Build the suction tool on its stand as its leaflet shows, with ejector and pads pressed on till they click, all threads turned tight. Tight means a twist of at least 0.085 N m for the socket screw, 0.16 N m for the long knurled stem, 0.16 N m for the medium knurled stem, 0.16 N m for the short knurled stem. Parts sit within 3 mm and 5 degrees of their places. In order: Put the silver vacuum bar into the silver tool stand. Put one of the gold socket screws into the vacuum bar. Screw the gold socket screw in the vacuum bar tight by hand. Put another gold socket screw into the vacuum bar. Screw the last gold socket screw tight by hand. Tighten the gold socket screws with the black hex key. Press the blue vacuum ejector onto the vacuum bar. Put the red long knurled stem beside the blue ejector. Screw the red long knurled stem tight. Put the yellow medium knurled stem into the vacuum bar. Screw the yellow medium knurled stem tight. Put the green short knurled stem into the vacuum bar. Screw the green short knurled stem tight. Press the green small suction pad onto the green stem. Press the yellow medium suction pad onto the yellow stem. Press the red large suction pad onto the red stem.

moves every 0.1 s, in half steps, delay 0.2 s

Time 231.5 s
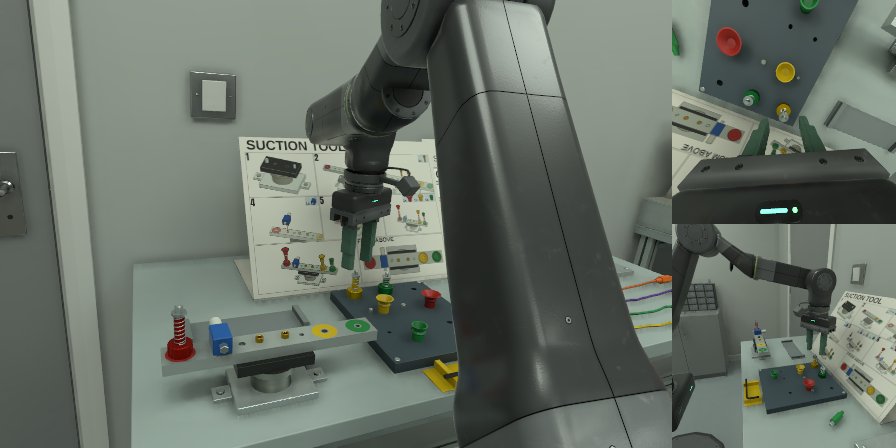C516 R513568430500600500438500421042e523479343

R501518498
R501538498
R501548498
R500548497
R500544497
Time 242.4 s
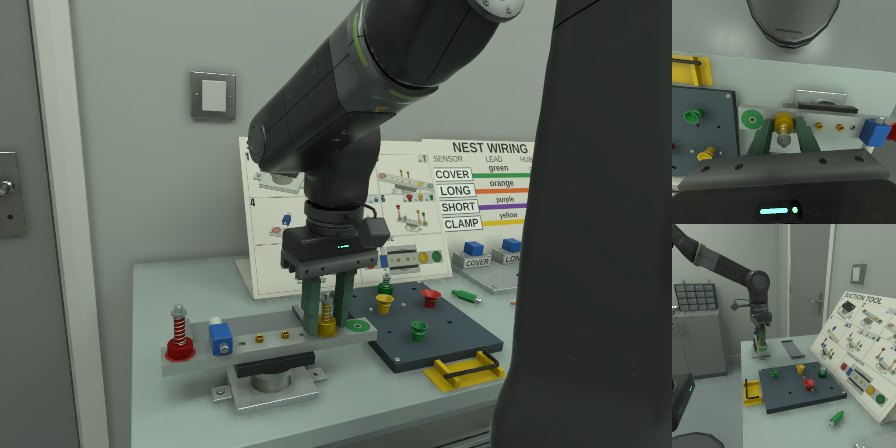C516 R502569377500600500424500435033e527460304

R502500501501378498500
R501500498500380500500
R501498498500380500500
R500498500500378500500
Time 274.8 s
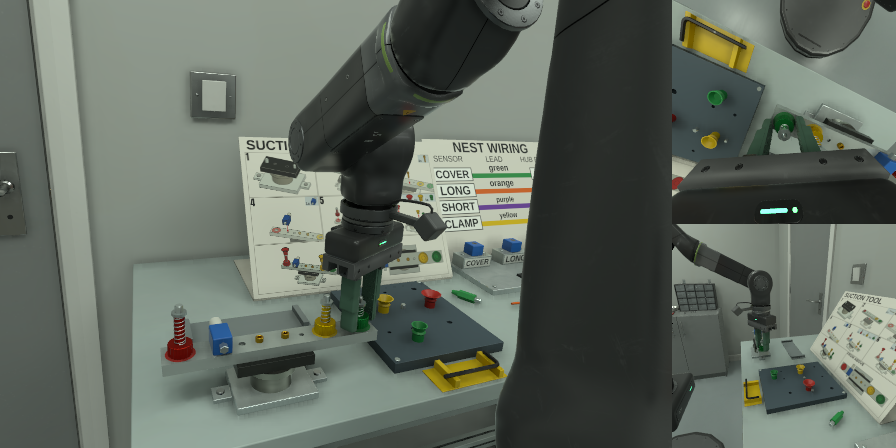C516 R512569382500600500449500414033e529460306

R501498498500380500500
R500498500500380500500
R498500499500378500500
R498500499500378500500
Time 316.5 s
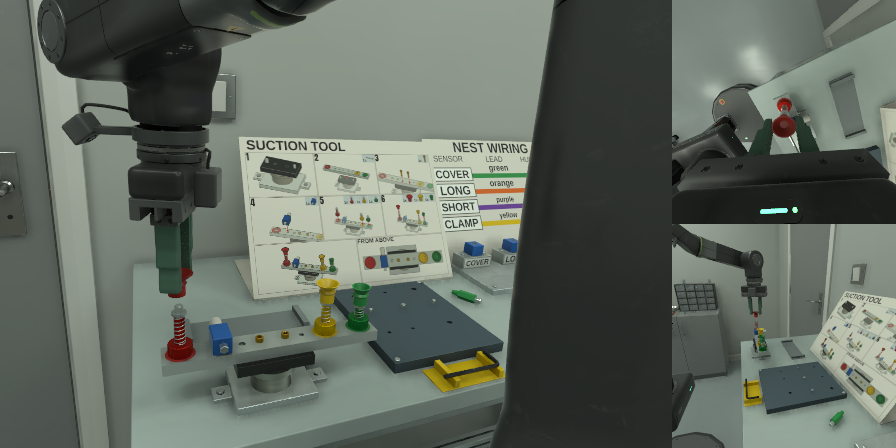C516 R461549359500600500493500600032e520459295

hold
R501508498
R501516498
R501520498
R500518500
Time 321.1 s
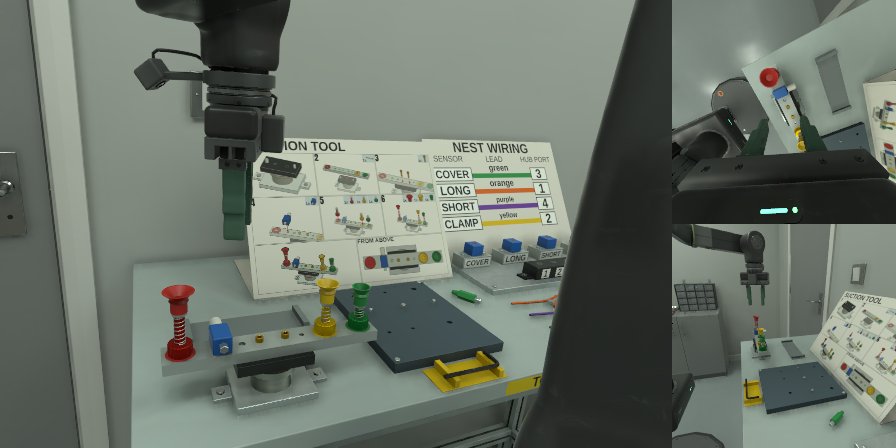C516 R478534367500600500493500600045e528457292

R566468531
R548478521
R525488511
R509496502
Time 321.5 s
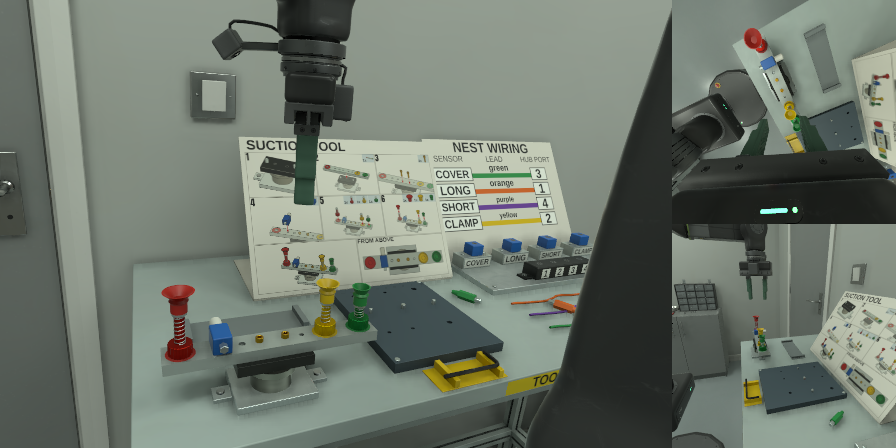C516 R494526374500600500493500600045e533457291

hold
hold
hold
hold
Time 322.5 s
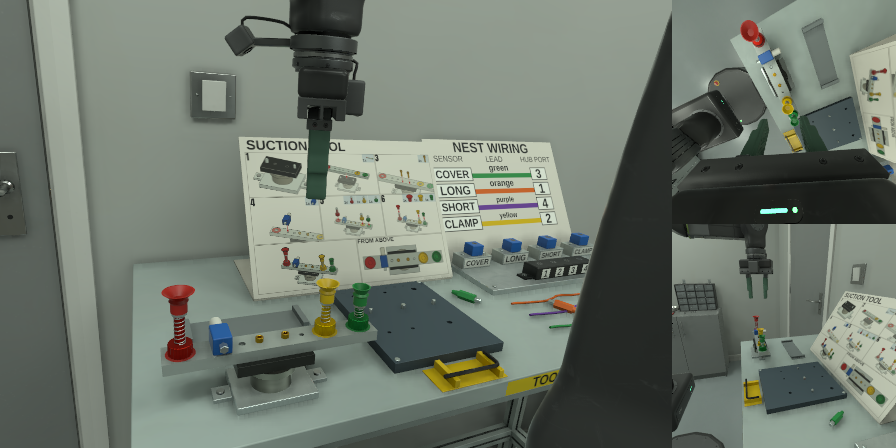C516 R496525375500600500493500600045e534457291

done
